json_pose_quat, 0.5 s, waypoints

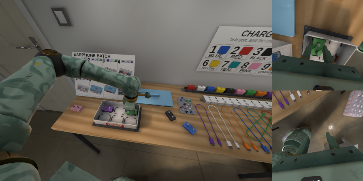R 305 -440 931, 1 0 -100, 0 -100 0, 56. L 472 152 788, 0 0 -100, -98 -20 0, 35. Base. Camera 194 27 1260, 67 24 -70, 34 -94 0
{"right": {"position": [0.305, -0.440, 0.931], "rotation": [0.002, 1.000, 0.000, 0.007], "gripper": 0.056}, "left": {"position": [0.472, 0.152, 0.788], "rotation": [0.002, -0.776, 0.631, -0.002], "gripper": 0.035}, "base": [0.000, 0.000, 0.000]}

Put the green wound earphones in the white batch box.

{"right": {"position": [0.305, -0.439, 0.932], "rotation": [0.000, 1.000, 0.000, 0.000]}, "left": {"position": [0.472, 0.152, 0.786], "rotation": [0.002, -0.771, 0.637, -0.002], "gripper": 0.050}}
